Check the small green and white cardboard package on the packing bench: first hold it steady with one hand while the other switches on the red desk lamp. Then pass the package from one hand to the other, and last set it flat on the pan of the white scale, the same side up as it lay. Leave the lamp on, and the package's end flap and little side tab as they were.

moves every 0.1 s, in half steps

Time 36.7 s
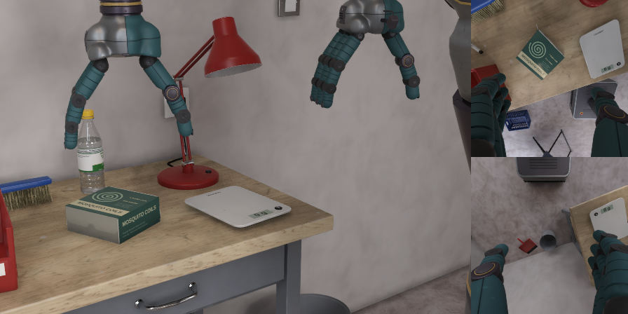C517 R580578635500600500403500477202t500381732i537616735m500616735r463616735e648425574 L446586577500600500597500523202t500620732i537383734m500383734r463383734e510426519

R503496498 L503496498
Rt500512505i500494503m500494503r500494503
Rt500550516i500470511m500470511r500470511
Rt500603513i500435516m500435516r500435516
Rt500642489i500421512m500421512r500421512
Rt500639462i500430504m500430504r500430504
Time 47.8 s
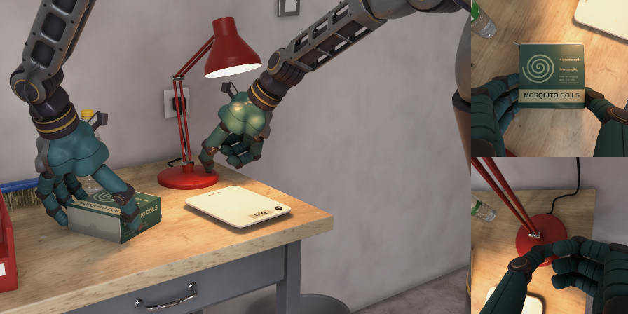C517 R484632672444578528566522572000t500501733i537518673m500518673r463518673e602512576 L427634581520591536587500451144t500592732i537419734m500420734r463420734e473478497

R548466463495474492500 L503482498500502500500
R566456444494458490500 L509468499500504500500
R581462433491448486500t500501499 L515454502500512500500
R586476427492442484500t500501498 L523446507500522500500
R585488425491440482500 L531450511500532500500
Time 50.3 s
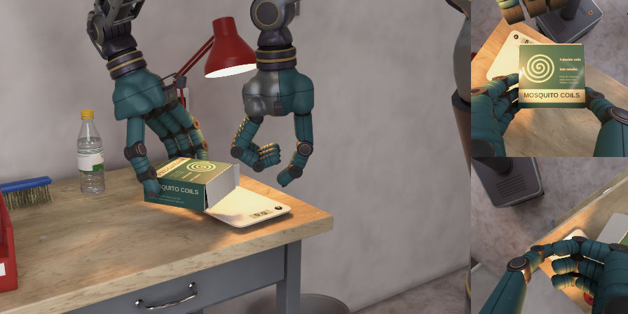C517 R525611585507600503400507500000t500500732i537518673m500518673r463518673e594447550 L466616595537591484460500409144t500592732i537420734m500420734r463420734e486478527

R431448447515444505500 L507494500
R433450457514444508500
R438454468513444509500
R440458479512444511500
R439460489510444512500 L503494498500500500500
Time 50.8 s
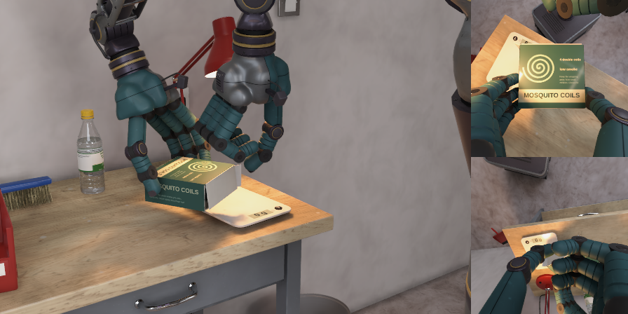C517 R507600575496598517412505452000t500500732i537518673m500518673r463518673e592439539 L467615596537591483459500409144t500592732i537420734m500420734r463420734e487478528

R441464500510444512500
R444470512509444514500
R448474526506444517500
R454478539505448518500
R465482541502458515500
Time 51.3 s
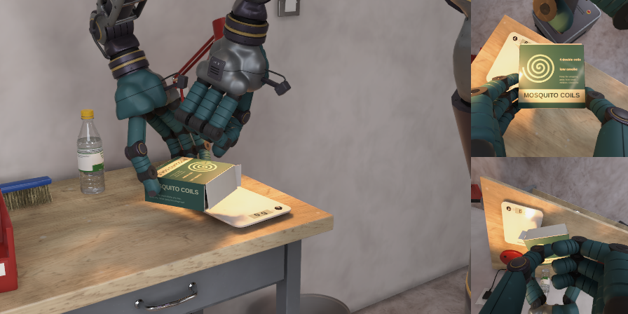C517 R492593579477596518446502416000t500500732i537518673m500518673r463518673e597439547 L467615596537591483459500409144t500592732i537420734m500420734r463420734e487478527

R474488533500470512500
R487494520501484509500
hold
L502494496
hold
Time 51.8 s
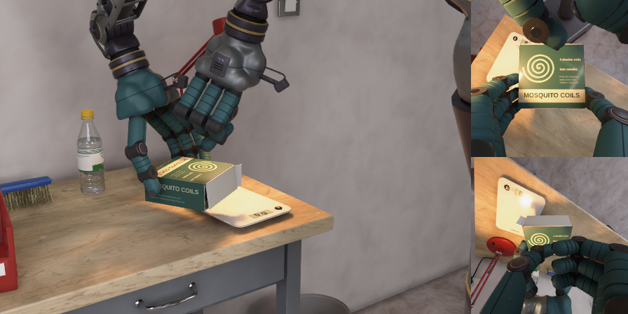C517 R488592584470594514459500409000t500500732i537518673m500518673r463518673e602441554 L467615596537591483459500409144t500592732i537420734m500420734r463420734e486478527

hold
hold
L503496498
R502498499
hold
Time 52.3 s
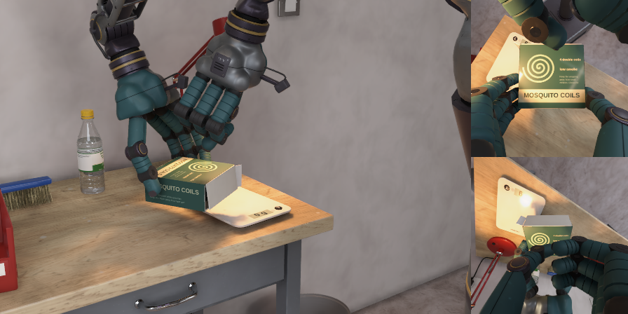C517 R488592584469594514458500409000t500500732i537518673m500518673r463518673e602441554 L467616595537591483459500409144t500592732i537420734m500420734r463420734e486478527

hold
hold
Ri500500501m500500501r500500501
Rt500483506i500506517m500505517r500506517
Rt500451512i500532548m500531548r500532548
Rt500415508i500573559m500572559r500573559
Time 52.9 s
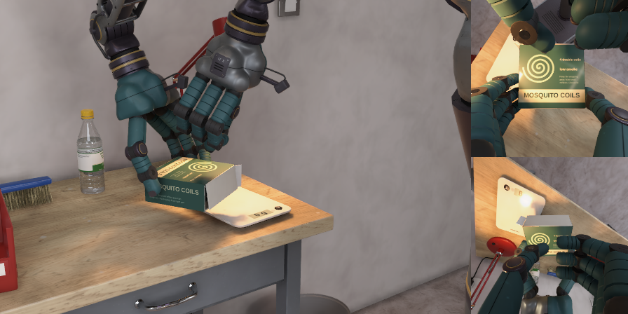C517 R488593584469594514458500409036t500472741i537536710m500536710r463536710e601442554 L467616595537591483459500409144t500592732i537420734m500420734r463420734e486478527

Rt500413499i500589539m500589538r500589539
Rt500425489m500564512
Rt500454489
Rt500475492i500509498m500509498r500509498
Rm500504499
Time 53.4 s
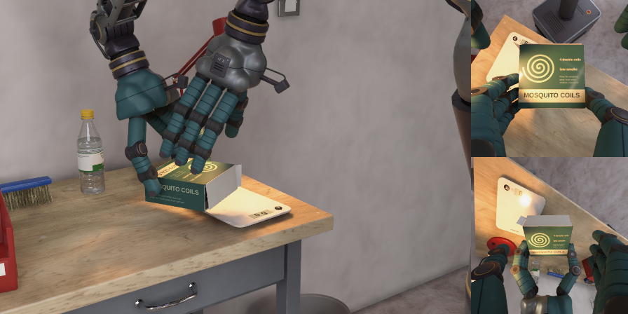C517 R488593584469594515458500409202t500383733i537615735m500615735r463615735e601441554 L467616595537591483459500409144t500592732i537420734m500420734r463420734e486478527

R502498499t500501499i500498500m500498500r500498500
R500512500t500508499i500491500m500491500r500491500
R497532502500498500500t500512499i500488500m500488500r500488500
R493554504t500510500i500489500m500489500r500489500
R490566504t500507500i500496500m500496500r500496500
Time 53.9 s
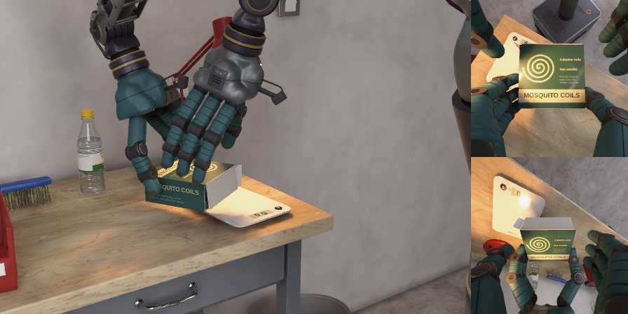C517 R487599585470594514459500409182t500393732i537603735m500603735r463603735e599447556 L467615595537591483459500409144t500592732i537420734m500420734r463420734e486478527

R490564504t500497500i500501500m500501500r500501500
R491556501t500498500i500499500m500499500r500499500
R494542502502498503500t500500499i500498500r500498500
R497530499t500501500i500499500m500499500r500499500
R498512501t500505500i500498500m500498500r500498500
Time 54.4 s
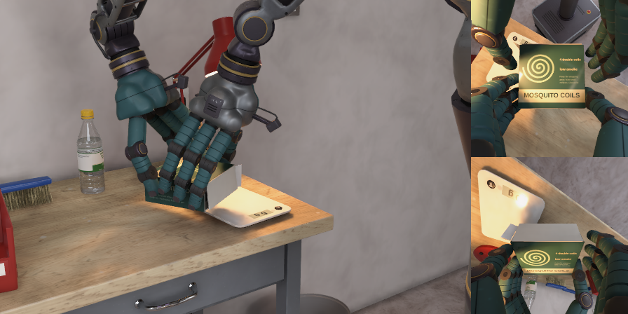C517 R484613586469594514460500409179t500394732i537601735m500601735r463601735e594457556 L467616595537591483459500409144t500592732i537420734m500420734r463420734e486478527

R502502499t500501500i500501500m500501500r500501500
Rt500503500i500499500m500499500r500499500
Rt500501500
hold
Rt500504501i500498500m500498500r500498500
Rt500500499i500500499m500500499r500500499
R501494497
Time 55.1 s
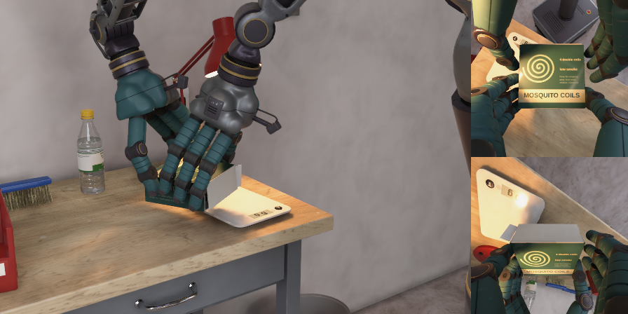C517 R484614586469594514460500409173t500399732i537600734m500600734r463600734e593458556 L467616595537591483459500409144t500592732i537420734m500420734r463420734e486478527

Rt500498499i500501500m500501500r500501500
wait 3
Rt500506500i500494500m500494500r500494500
R503498498t500512500i500489500m500489500r500489500
Rt500512500i500488500m500488500r500488500
R503500498i500488500m500488500r500488500
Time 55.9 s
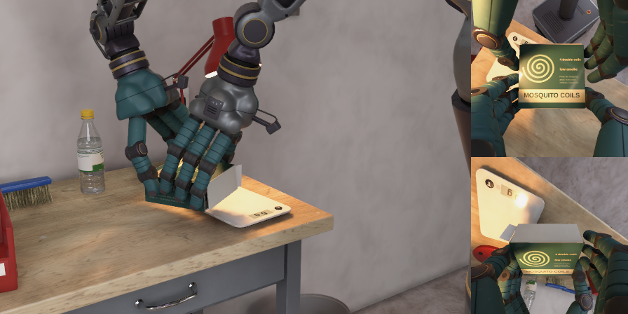C517 R484614586469594514460500409157t500406732i537591735m500591735r463591735e593458556 L467616595537591483459500409144t500592732i537420734m500420734r463420734e486478527

Rt500496500i500488500m500488500r500488500
R503498498t500492500i500488500m500488500r500488500
R502498499t500498500i500499500m500499500r500499500
Rt500505500i500501500m500501500r500501500
R503498501t500510501i500500501m500500501r500501500
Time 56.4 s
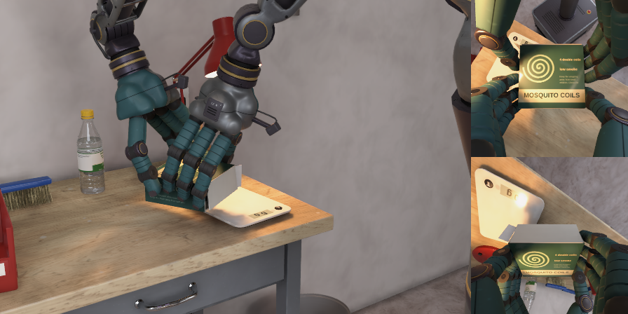C517 R483615586469594514460500408149t500404732i537581735m500581734r463581735e593458556 L467616596537591483459500409144t500592732i537420734m500420734r463420734e486478527

Ri500498500m500498500r500498500
Rt500510501i500493500m500493500r500494500
Rr500493500
Ri500493500 Lt500493501i500503500m500503500r500503500
Lt500498500i500501500m500501500r500501500
Lt500501500i500499500m500499500r500499500
L503492498t500501500i500499500m500499500r500499500
R503496498 Lt500502500i500498500m500498500r500498500
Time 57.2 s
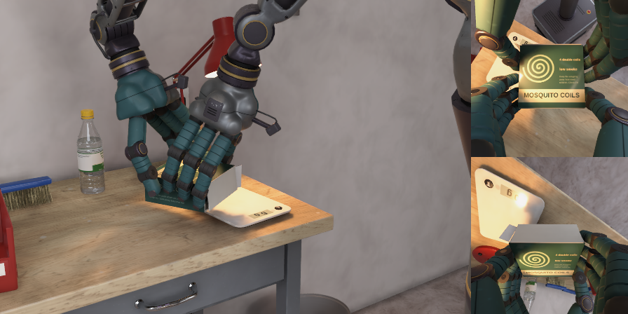C517 R483615586469594514460500408144t500408732i537580734m500580734r463580734e593458556 L467615595537591483459500409147t500594732i537418734m500419734r463419734e486478527

L503492498t500503500i500497500m500497500r500497500
L503490498t500505500i500493500m500493500r500493500
L500478500t500509500i500487500m500487500r500487500
L497462502t500510500i500484500m500484500r500484500
L489440505t500513500i500486500m500482500r500486500
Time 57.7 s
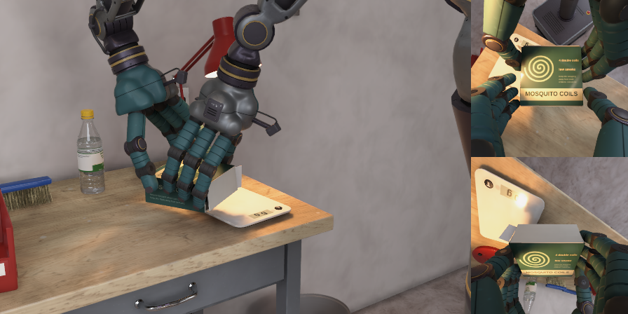C517 R484615586469594514460500409144t500408732i537580734m500580734r463580734e593458556 L466612596537591483459500409169t500602732i537405735m500405735r463406734e487476527

R504494500500502500500 L485424507t500510500i500487500r500488500
R511498510500506500500 L485414510t500503500m500493500r500491500
R519502523500512500500 L490418511t500501500r500495500
R533510541500520500500 L493432511
R543514553500528500500 L499454510t500501500
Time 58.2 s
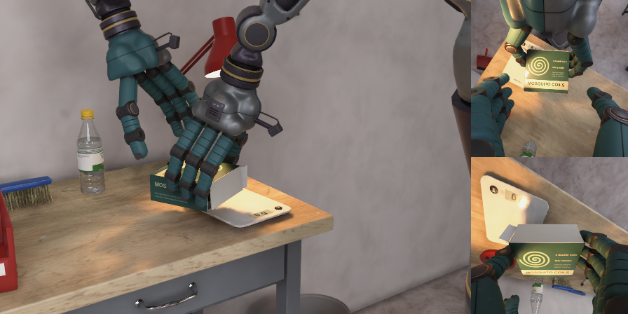C517 R487616591471594516452500412144t500408732i537580734m500580734r463580734e593458556 L462593599537592484459501409189t500610732i537392734m500393734r463392734e489468527

R549518559500532500500 L500476504
R552518560500532500500 L503490501
R555516557500532500500
R555514553502530499500
R544510541502524499500
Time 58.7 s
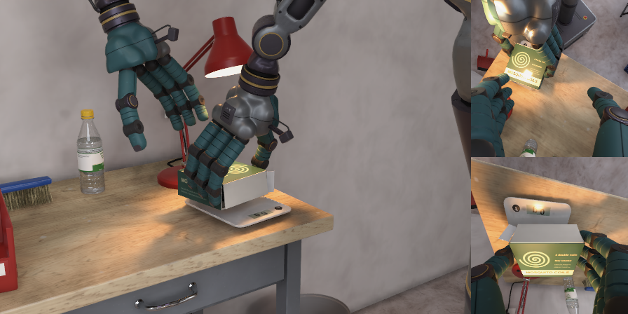C517 R498622605475594522431499427144t500408732i537580734m500580734r463580734e593459556 L462591600537591483459500409190t500611732i537392734m500393734r463392734e489468527

R532506525502518499500
R517500513
hold
hold
R502496496
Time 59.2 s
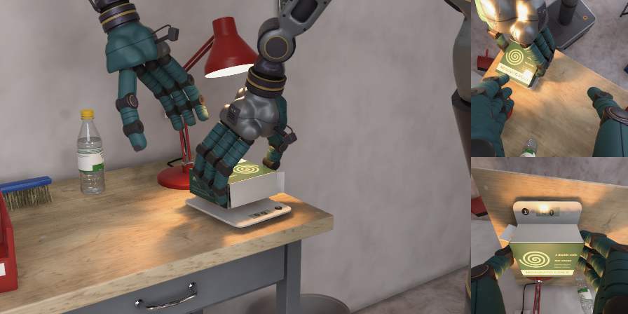C517 R504623610478594525424499435145t500407732i537580734m500580734r463580734e592459556 L462591600537591483459500409190t500611732i537392734m500393734r463392734e489468527

hold
hold
R503502498
R503512498502500499500
R503518498
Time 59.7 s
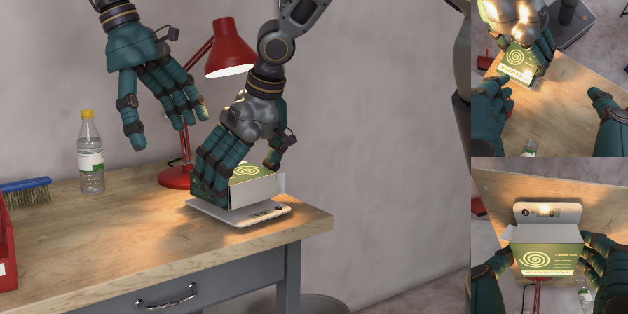C517 R504625610479594525424500435145t500407732i537580734m500580734r463580734e592460556 L462591600537591483459500409190t500611732i537392734m500393734r463392734e489468527

R501518497502500499500
R502514499
R503512498
R503506498
R505504497
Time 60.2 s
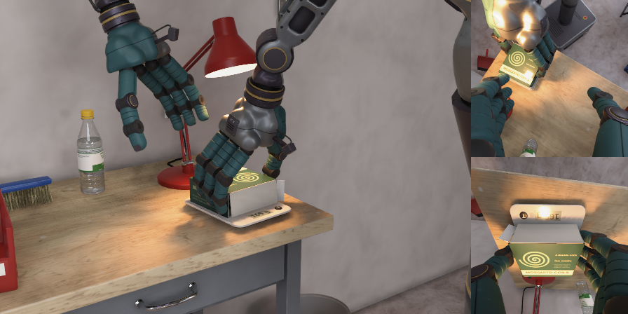C517 R504629610479594525424500435145t500407732i537580734m500580734r463579734e590463555 L462591600537591483459500409190t500611732i537392734m500393734r463392734e489468527

hold
hold
R503502498t500505500i500498500m500497500r500498500
Rt500501500i500500501m500500501r500501500
R503500498t500499500i500501500m500501500
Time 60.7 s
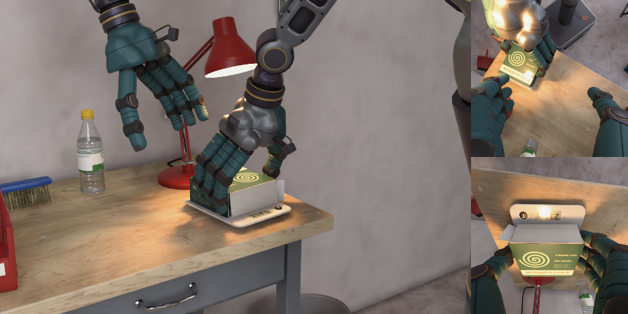C517 R503629610479594525424500435146t500406732i537580734m500580734r463580734e590464555 L462591600537591483459500409190t500611732i537392734m500393734r463392734e489468528

R505498497t500499500i500502500m500502500r500502500
Rt500498500i500502500m500502500r500502500
R504494495t500497500i500503500m500503500r500503500
R506480494t500493500i500510500m500510500r500511500
R507462493t500490500i500515500m500515500r500515500
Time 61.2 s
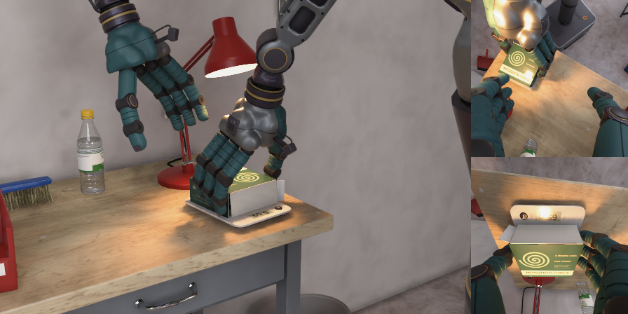C517 R504628610479594526424501435155t500403732i537586735m500585735r463585734e590462555 L462591600537591483459500409190t500611732i537392734m500393734r463392734e489468527

R511438488t500489500i500516500m500517500r500516500
R516422480t500488500i500516500m500514500r500513500
R521414473t500493500m500511500r500511500
R525420468t500497500
R522436472e516456485
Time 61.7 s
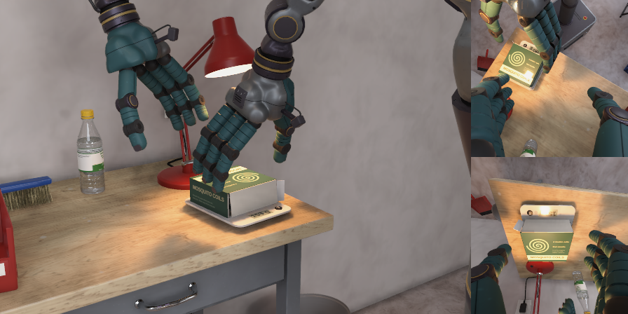C517 R508610605478594526424500435190t500389732i537607735m500607735r463607734e595445550 L462591600537591483459500409190t500611732i537392734m500393734r463392734e489468528

R519458478t500501500e510474489
R513478487
R506492494
hold
hold
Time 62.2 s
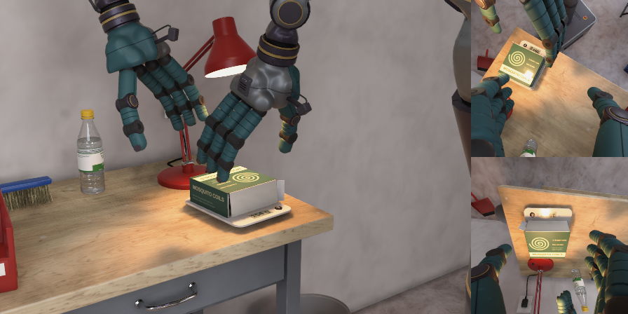C517 R510605602479594526424501435190t500390731i537607735m500608735r463607734e597440547 L462591600537591483459500409190t500611732i537392734m500393734r463392734e489469528

hold
hold
hold
hold
hold
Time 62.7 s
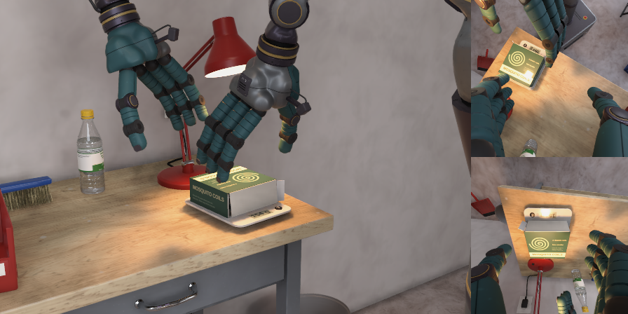C517 R510605602479594526424501435190t500390731i537607735m500608735r463607734e597440547 L462591600537591483459500409190t500611732i537392734m500393734r463392734e489468528

hold
hold
hold
hold
hold
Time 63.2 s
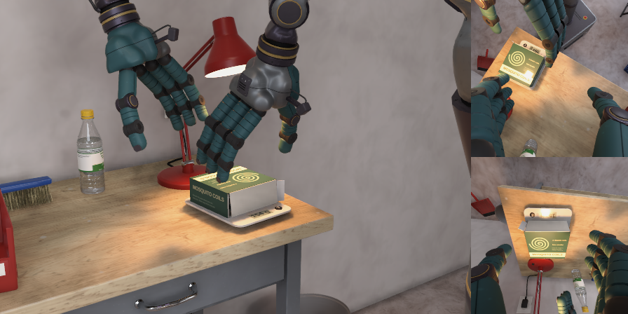C517 R510605602479594526424501435190t500390731i537607735m500608735r463607734e597440547 L462591600537591483459500409190t500611732i537392734m500393734r463392734e489468528

done
